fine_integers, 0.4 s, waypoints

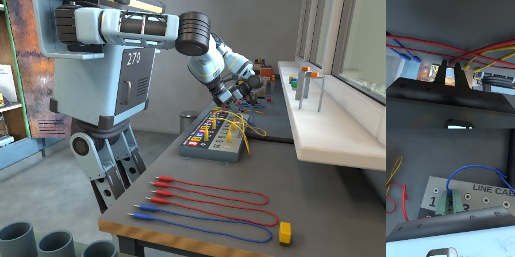R 456 145 57, 59 24 -77, 38 -92 1, 11. L 350 438 17, -76 6 -64, -8 -100 1, 19. Base. Camera 558 -946 347, -25 92 -32, 96 26 2
45613,14474,5741,-27842,-5533,-10123,1108,35020,43816,1742,-28214,1265,13129,1908,0,0,0

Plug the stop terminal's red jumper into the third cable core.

45710,14504,5842,-27876,-5550,-10107,9,35210,43869,1446,-28239,1261,13075,1908,3,3,0
